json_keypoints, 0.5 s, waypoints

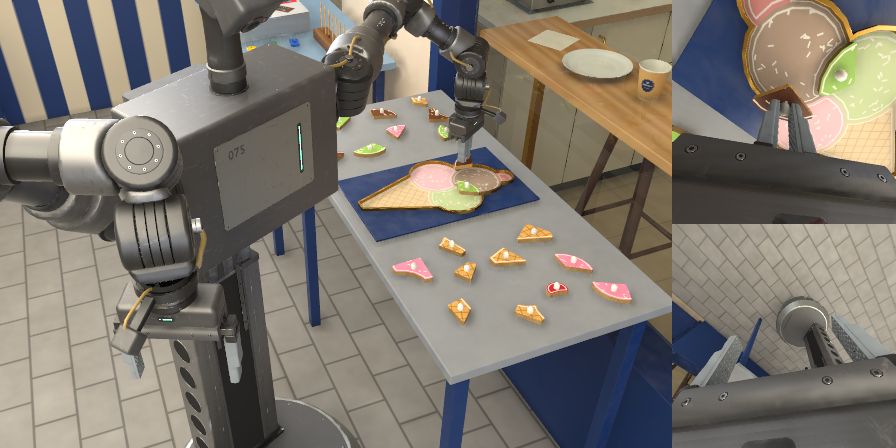R 410 -380 1285, 0 0 -100, -77 -64 0, 110. L 52 736 916, 0 0 -100, 13 -99 0, 13. Base. Camera 957 -664 1945, -56 56 -61, 72 69 -3
{"right": {"points": [410.0, -379.3, 1405.3, 460.2, -338.3, 1285.2, 359.9, -421.0, 1285.3]}, "left": {"points": [51.9, 736.4, 1036.3, 54.0, 720.0, 916.3, 49.7, 752.3, 916.2]}, "base": [0.0, 0.0, 0.000]}

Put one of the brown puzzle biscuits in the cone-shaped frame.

{"right": {"points": [409.7, -379.5, 1405.0, 459.9, -338.4, 1285.0, 359.6, -421.1, 1285.1]}, "left": {"points": [55.8, 735.0, 1032.8, 57.5, 719.1, 912.8, 54.1, 750.6, 912.8]}, "base": [0.0, 0.0, -0.001]}
